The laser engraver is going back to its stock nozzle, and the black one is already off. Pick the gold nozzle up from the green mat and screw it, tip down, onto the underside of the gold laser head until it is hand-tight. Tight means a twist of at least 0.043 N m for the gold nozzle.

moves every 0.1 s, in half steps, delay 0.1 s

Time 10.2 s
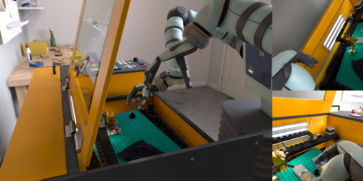C521 R498584433451571449425495566020t513517604i513562605m505537563e547507498 L522542378500600500600500496081t513510603i518411604m503410605e583519316

R483562447477522511500e505566409
R474560451479518511500e505582430
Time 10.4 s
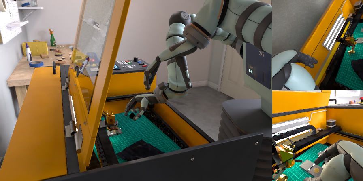C521 R496591426444564448431499572020t513517604i513562605m505537563e547511485 L522542378500600500600500496081t513510603i518411604m503410605e583519316

R468552461484516507500e506582452
R468542471486512503500e507574469
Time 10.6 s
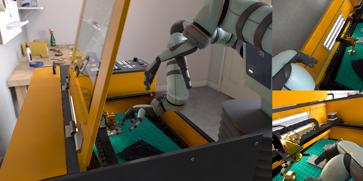C521 R491599420438558447436502577020t513517604i513562605m505537563e548524475 L522542378500600500600500496081t513510603i518411604m503410605e583519316

R475532480489508503500
R481522488493506503500
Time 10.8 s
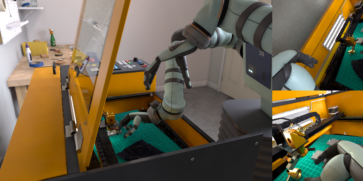C521 R488603417435555447439504579020t513517604i513562605m505537563e549530472 L522542378500600500600500496081t513510603i518411604m503410605e583518316

R489512495496504502500
hold
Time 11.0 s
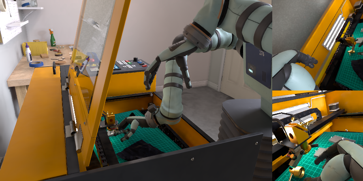C521 R486605416434553447440505580020t513517604i513562605m505537563e550533471 L522542378500600500600500496081t513510603i518411604m503410605e583519316

R502498501
hold
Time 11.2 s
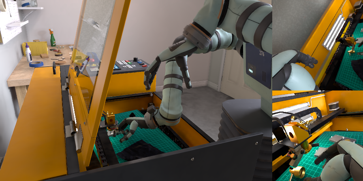C521 R486605416434553447440505580020t513517604i513562605m505537563e550534471 L522542378500600500600500496081t513510603i518411604m503410605e583519316

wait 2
R502496504
R504494505
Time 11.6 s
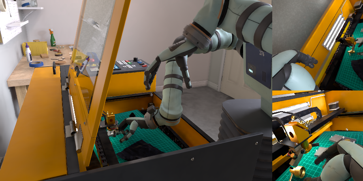C521 R486605416434553447440505580020t513517604i513562605m505537563e550534471 L522542378500600500600500496081t513510603i518411604m503410605e583519316

hold
hold
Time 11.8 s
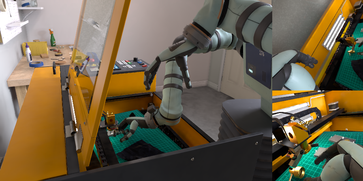C521 R487605416434553447440505580020t513517604i513562605m505537563e550533471 L522542378500600500600500496081t513510603i518411604m503410605e583519316

hold
R490502494
R480506483
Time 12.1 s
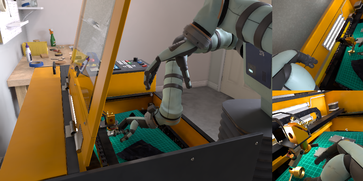C521 R486605416434553447440505580020t513517604i513562605m505537563e550534471 L522542378500600500600500496081t513510603i518411604m503410605e583519316

R476508478e509546489
R475508480e511550490
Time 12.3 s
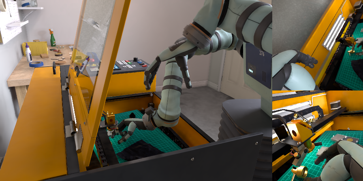C521 R483606413434553447440505580020t513517604i513562605m505537563e551539469 L522542378500600500600500496081t513510603i518411604m503410605e583519316

R480506487e514540490
R486500492e512528491
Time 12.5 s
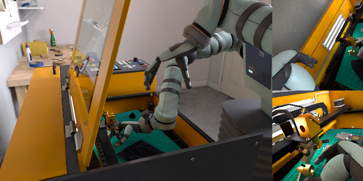C521 R480608411434553447440505580020t513517604i513562605m505537563e553543468 L522542378500600500600500496081t513510603i518411604m503410605e583519316

R495496497
hold
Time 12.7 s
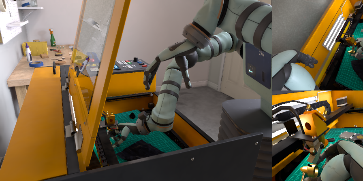C521 R479608410434553447440505580020t513517604i513562605m505537563e553544467 L522542378500600500600500496081t513510603i518411604m503410605e583519316

hold
Rt500503500i500498500
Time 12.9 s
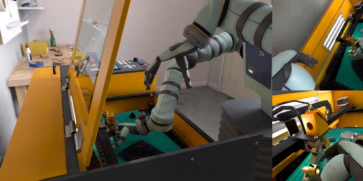C521 R479608410434553447440505580020t513517604i513562605m505537563e553545467 L522542378500600500600500496081t513510603i518411604m503410605e583519316

Rt500505500i500496500
hold
Rt500504500i500496500
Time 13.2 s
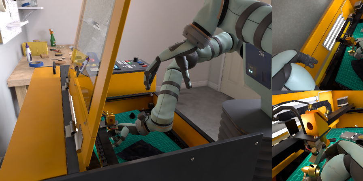C521 R479608410434553447440505580017t513519604i513560605m505536563e553545467 L522542378500600500600500496081t513510603i518411604m503410605e583519316

Rt500504500i500496500
Ri500496500
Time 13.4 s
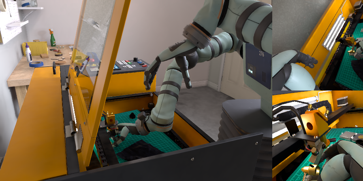C521 R479608410434553447440505580013t513522604i513558605m505536563e553545467 L522542378500600500600500496081t513510603i518411604m503410605e583519316

Rt500504500i500496500
Rt500502499i501498499
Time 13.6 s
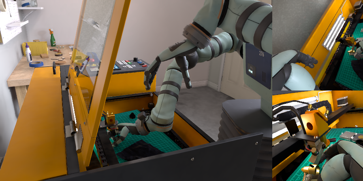C521 R479608410434553447440505580011t513523604i513556605m505536563e553545467 L522542378500600500600500496081t513510603i518411604m503410605e583519316

Rt500507498i501493498m500500498
Rt501512496i502488496m500500497
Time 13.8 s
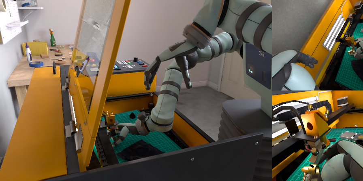C521 R479608410434553447440505580010t513523604i513556605m505536562e553545467 L522542378500600500600500496081t513510603i518411604m503410605e583519316

hold
Rt501512497i502488497m500500497
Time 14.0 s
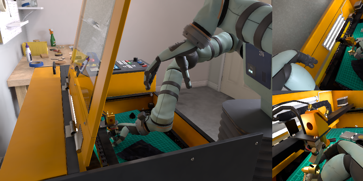C521 R479608410434553447440505580009t513524604i513555605m505537560e553545467 L522542378500600500600500496081t513510603i518411604m503410605e583519316

Rm500500497
Ri501488497
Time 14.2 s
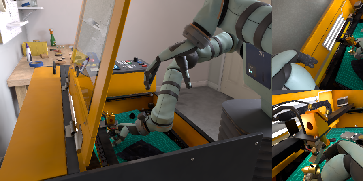C521 R479608410434553447440505580009t513525604i514555605m505537559e553545467 L522542378500600500600500496081t513510603i518411604m503410605e583519316

Rm500500497
R505496503
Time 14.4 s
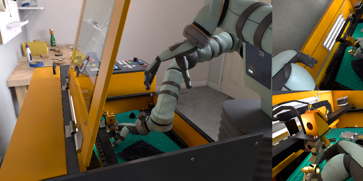C521 R479608410434553447440505580009t513525604i514555605m505537558e553545467 L522542378500600500600500496081t513510603i518411604m503410605e583519316

R513494510
R522490518499500497500m500500498
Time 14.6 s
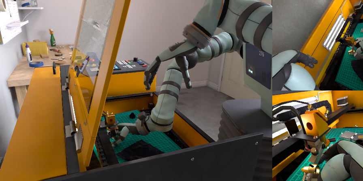C521 R479608410434553447440505580009t513525604i513555605m505537556e552543468 L522542378500600500600500496081t513510603i518411604m503410605e583519316

R529488525499502490500e486456515
R534488528500504481500e486446515
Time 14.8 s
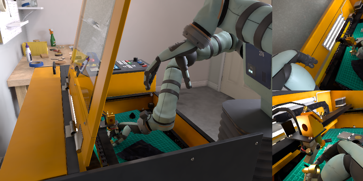C521 R481607412434554447440506580009t513525604i513555605m505537555e551542470 L522542378500600500600500496081t513510603i518411604m503410605e583519316

R535488527500504474500m500501498e486452522
R533488523500506469500
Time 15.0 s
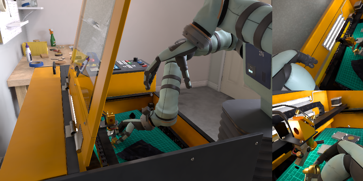C521 R485606415437558448442510581009t513524604i513555605m505537554e550535471 L522542378500600500600500496081t513510603i518411604m503410605e583519316

R529490518498506468500
R527492514498504468500
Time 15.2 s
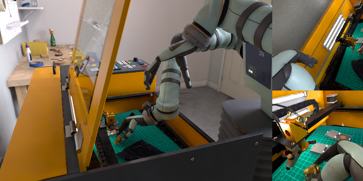C521 R489605418445566449446518582009t513524604i513555605m505538553e548529476 L522542378500600500600500496081t513510603i518411604m503410605e583519316

R521496511500504474500
R517500511500504481500
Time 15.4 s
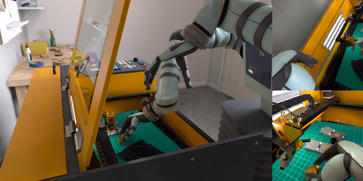C521 R492605419452571449450525583009t513525604i513555605m505538553e547527478 L522542378500600500600500496081t513510603i518411604m503410605e583519316

R512502507498502487500
R506502506500500493500
